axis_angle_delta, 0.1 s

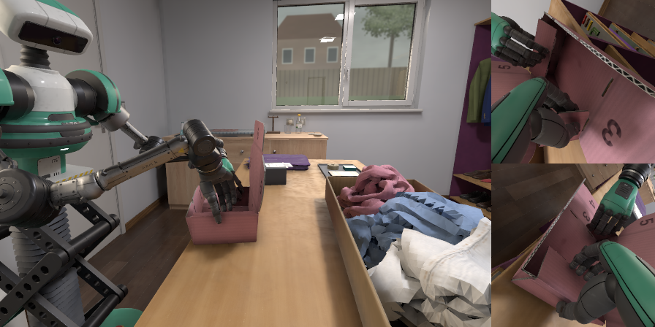R 560 -75 869, 23 -4 -97, -17 98 -8, 52, tips 15 13 125, 21 81 125, 4 78 125, -13 75 122, -28 77 109. L 558 133 830, 51 -1 -86, -3 100 -3, 0, tips 11 -40 123, 21 -53 125, 4 -51 125, -12 -50 120, -27 -50 109. Base. Camera 709 -684 1131, -13 97 -21, 99 13 -1

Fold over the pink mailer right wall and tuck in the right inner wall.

right position: 0.1 0.0 -0.3; rotation: -0.99 -0.16 -0.04 0.7; gripper: 3.7; thumb: 0.0 0.4 -0.1; index: 0.0 -0.2 0.0; middle: 0.0 0.1 0.0; ring: 0.0 0.0 0.0; little: 0.0 0.0 0.0
left position: -0.1 -0.2 -0.3; rotation: 0.17 0.71 -0.69 0.5; thumb: 0.3 -1.9 -0.8; index: -0.1 1.4 -0.7; middle: 0.1 0.6 -0.4; ring: 0.0 0.2 0.0; little: 0.0 0.0 0.0
base: 0.0 0.0 0.0
